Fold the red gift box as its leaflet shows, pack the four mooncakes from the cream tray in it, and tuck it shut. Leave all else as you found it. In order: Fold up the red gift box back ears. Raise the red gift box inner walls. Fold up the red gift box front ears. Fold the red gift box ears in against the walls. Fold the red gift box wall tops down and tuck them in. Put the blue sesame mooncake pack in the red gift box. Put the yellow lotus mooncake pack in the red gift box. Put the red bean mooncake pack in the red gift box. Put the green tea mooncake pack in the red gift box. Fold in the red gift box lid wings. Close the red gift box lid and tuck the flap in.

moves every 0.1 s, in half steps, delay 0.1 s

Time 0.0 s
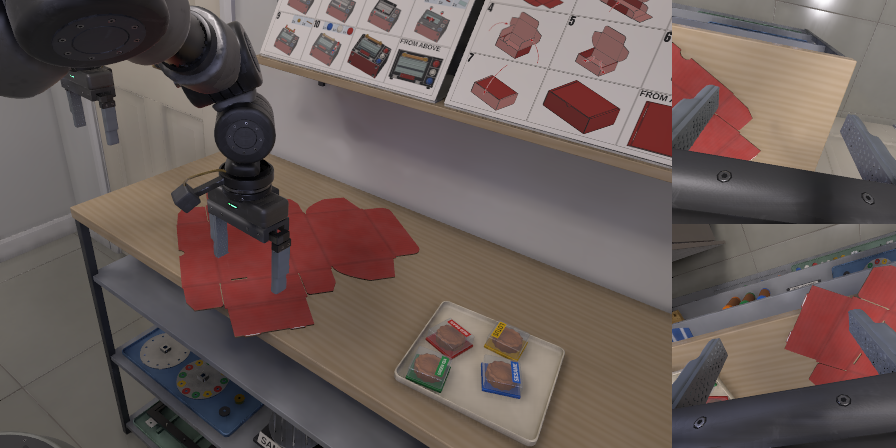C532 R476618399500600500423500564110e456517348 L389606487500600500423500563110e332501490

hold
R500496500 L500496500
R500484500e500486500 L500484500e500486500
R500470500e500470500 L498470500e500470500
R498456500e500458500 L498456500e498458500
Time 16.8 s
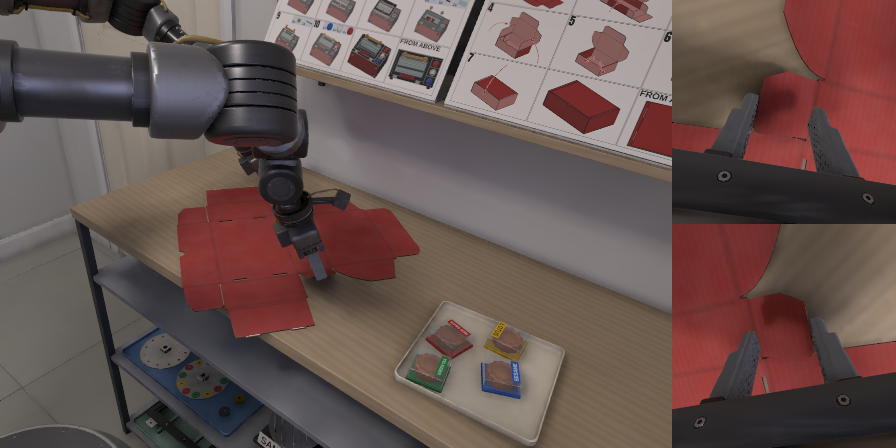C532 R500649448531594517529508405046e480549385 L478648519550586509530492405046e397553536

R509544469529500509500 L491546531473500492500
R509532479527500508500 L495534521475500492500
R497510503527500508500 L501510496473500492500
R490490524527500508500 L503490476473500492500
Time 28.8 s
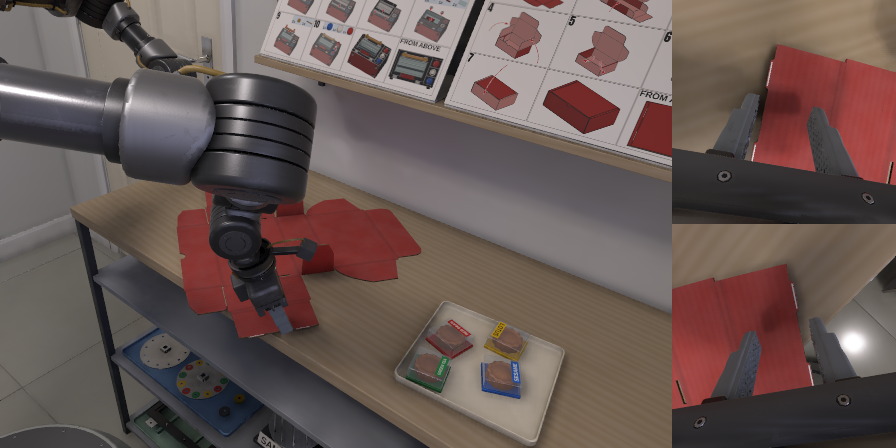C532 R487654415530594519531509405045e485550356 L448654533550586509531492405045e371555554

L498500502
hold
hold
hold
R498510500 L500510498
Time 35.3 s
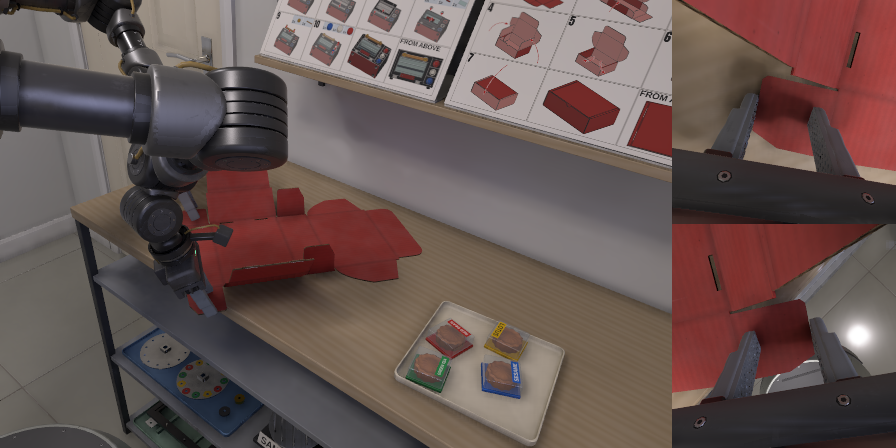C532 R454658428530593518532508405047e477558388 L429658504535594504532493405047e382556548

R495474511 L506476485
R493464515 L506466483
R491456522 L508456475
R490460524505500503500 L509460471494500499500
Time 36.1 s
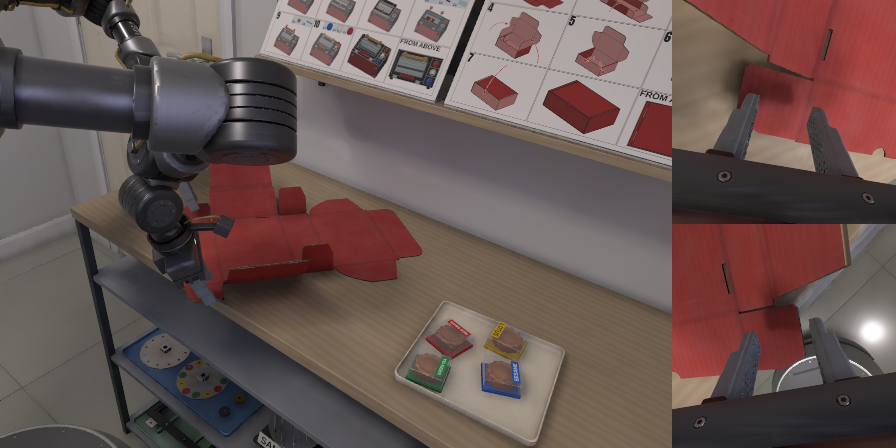C532 R454653428527593527531518407045e480553384 L429653504537593495532482407045e377554551

R498510500527500508500 L499510496474502490500
R493490523527500508500 L508490475474500490500
R490472535527500508500 L512474466471500491500
R490462537527500508500 L512464466473500492500e477496509
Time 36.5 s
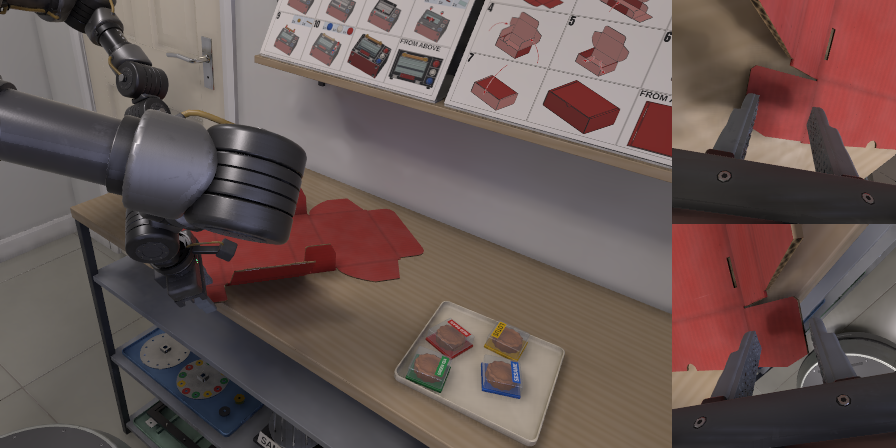C532 R453654429521587544529537412045e482563360 L429654502543587478529463412045e364559557

R486460544521500507500 L514460456479500493500e497490503
R483466549515500506500 L514466448487500495500
R482476553 L516478448
R485490548 L515492454498500500500
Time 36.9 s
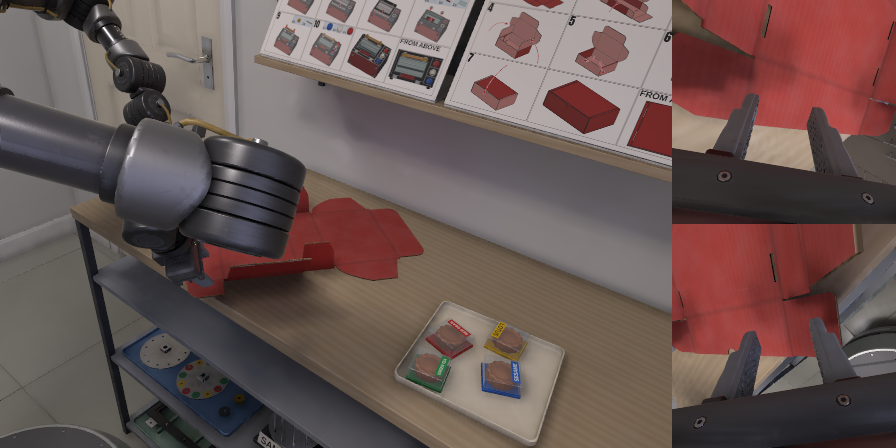C532 R450646439518581555527550418045e482564356 L432647492547582467527450418045e363558557

R485500548504500501500 L517502453496500499500
R485508546508500502500e491520529 L515508454492500498500
R487518538512500503500e490532510 L512516458489500495500
R488524532512500503500e487544495 L510524463489500495500
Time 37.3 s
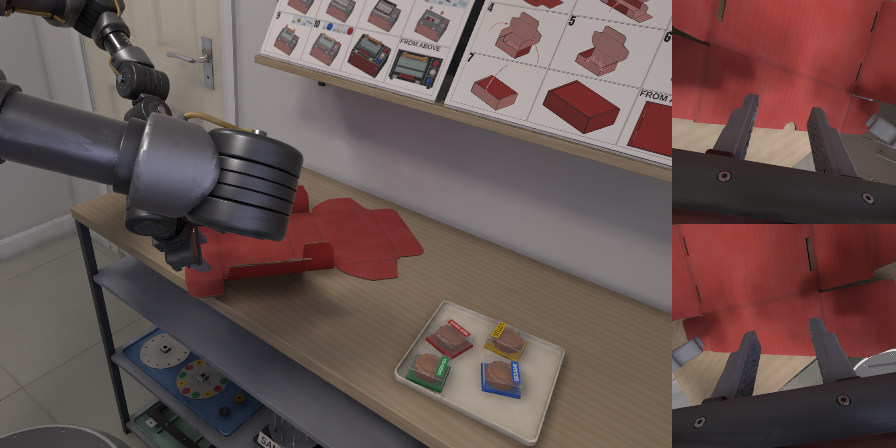C532 R447647449517579558527553420045e481566365 L436647483548580463527447420045e369561554

R490528524508500502500e487542495 L508530475
R496526516 L506526485496500499500
R499516506 L502516492498500500500
R498498500 L500498500
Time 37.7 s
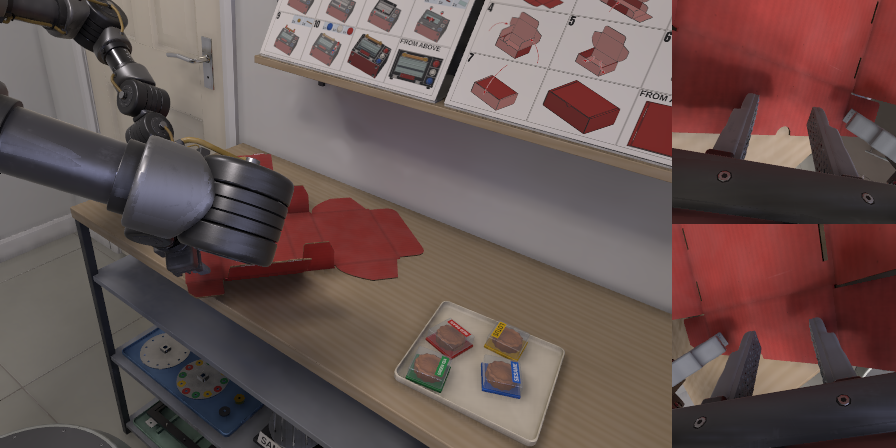C532 R445653453516577562526557422045e479573366 L437653478549577459526443422045e371568551

R500474492496500499500 L496474509506500501500
R504454481490500498500 L494454519512500503500
R510436463487500495500 L490434535514500503500e505430515
R516428450484502496535 L488426544513498507500
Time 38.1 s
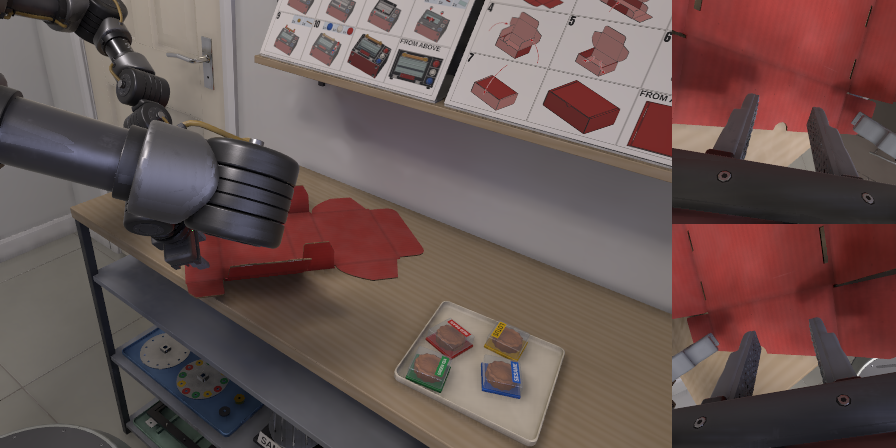C532 R446646450517579559526554420045e480569367 L436647480548580464526447419045e371564552

R513438454485514503500e515400540 L502436535509484512500
R508458465487528511500e503410558 L519456517504468517500
R505476477488540516500 L533474497499456520500
R504488484487548520500 L542486487499452522540
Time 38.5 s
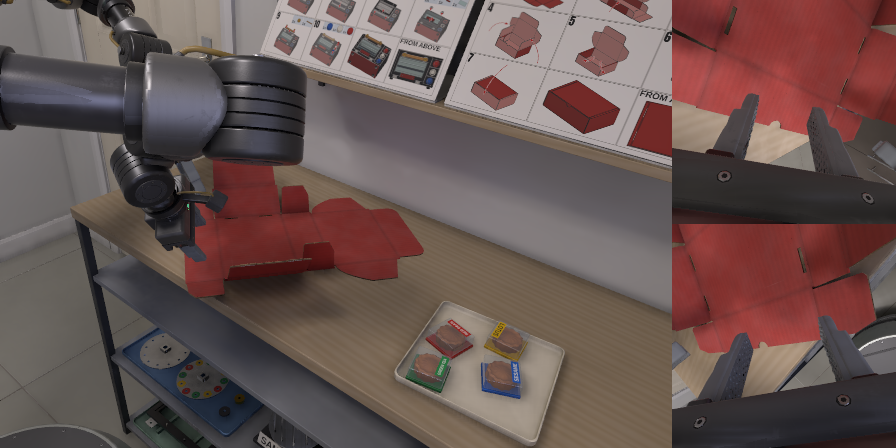C532 R448635442520585549513547413067e483550374 L438635486545586475543454422045e375549553

R503492488487550520500 L545494482499450524540
R501492488487552520500 L545500482497448524540
R500494490487552520500 L541510483497448524540
R500498492487552522500 L540518485497448522538
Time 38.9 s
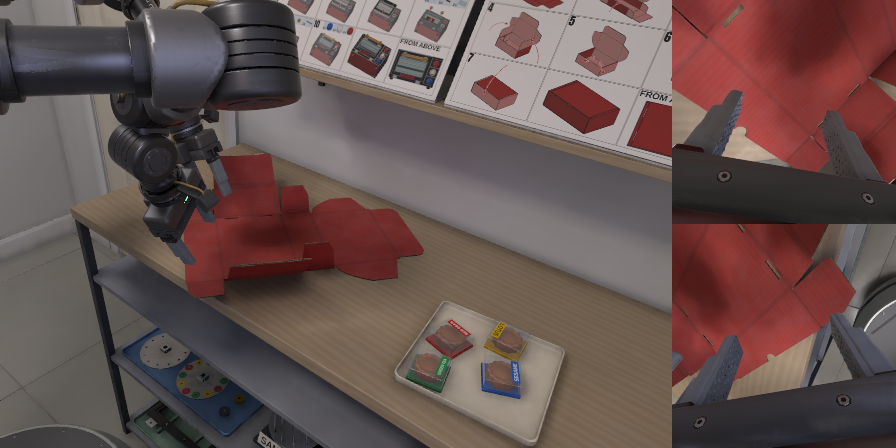C532 R448633439523592533474538411080e479540388 L447634483537592488575463446079e392544542

R499502494489550522500 L540524485497448522500e563502432
R499504496489550520500 L540530485497450522500
R501506496489552520500e494496515 L539532484497450522500
R501508496489552522500 L536534486497448524500
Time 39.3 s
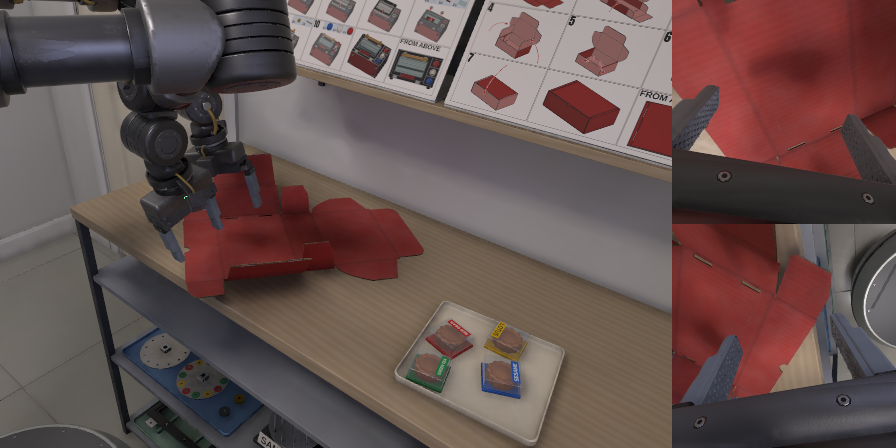C532 R448633438518597518439525425080e477537393 L456640480524597497595476478110e406544528

R500512498489550522500 L538532488497448522500
R500516498489550520500 L538532486497450522500
R500514498489550520500 L538530486497452522500
R500512498490546518500 L534528487497456520500
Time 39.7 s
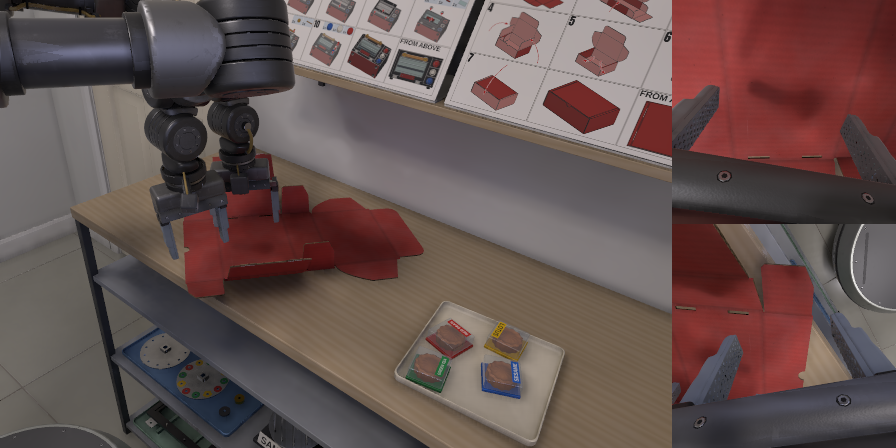C532 R449636438507600505412508452080e477538393 L464646477507600500599493516110e415550513

R500506498493530511500e500502498 L522516493500474510500
L509506498502490502500
hold
hold
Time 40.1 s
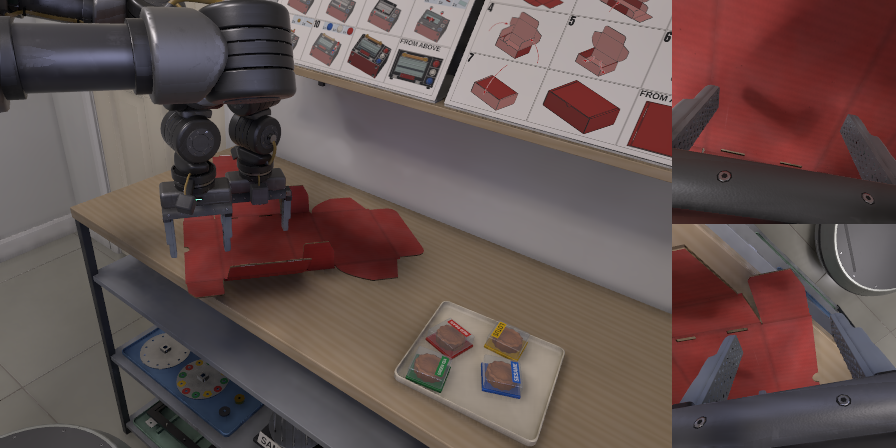C532 R449637437500600500405500469080e477540393 L468650476500600500595500532110e419555501

hold
hold
R502502498
R502500498
